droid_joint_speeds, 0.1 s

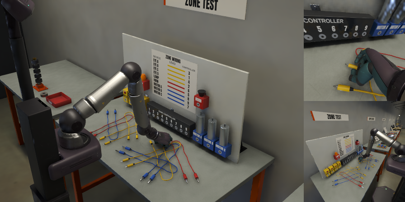R joints 6 63 3 105 2 -33 37, 599 7 3, 26 39 -88, 82 -57 -1, 11, tips 17 28 107, 17 65 108, 6 43 74, -10 40 66, -21 39 60. Torso joints 797. Base. Camera -451 -1191 1077, 56 69 -45, 77 -64 -2

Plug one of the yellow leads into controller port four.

[0.00, 0.04, 0.00, -0.04, 0.00, 0.00, 0.00, 0.89, 0.000, 0.000, 0.000, 0.000, 0.000, 0.000, 0.000, 0.000, 0.000, 0.000, 0.000, 0.000, 0.000, 0.000, 0.000, 0.000, 0.000, 0.000, 0.00]
